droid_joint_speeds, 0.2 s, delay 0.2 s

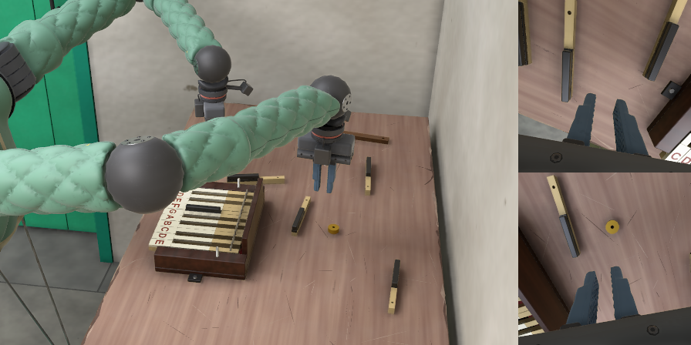R joints 107 15 -105 81 -73 82 -19, 850 84 143, 0 0 -100, 99 -14 0, 16. L joints 116 70 -116 132 -84 83 74, 566 332 87, 0 0 -100, 25 -97 0, 22. Torso joints 545. Base. Camera 892 -1284 1024, -11 84 -53, 99 13 1

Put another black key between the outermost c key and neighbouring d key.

[0.00, 0.00, 0.00, 0.00, 0.00, 0.00, 0.00, 0.85, -0.01, 0.13, -0.02, -0.03, -0.06, 0.07, -0.01, 0.80, 0.001, 0.000, 0.000, 0.00]
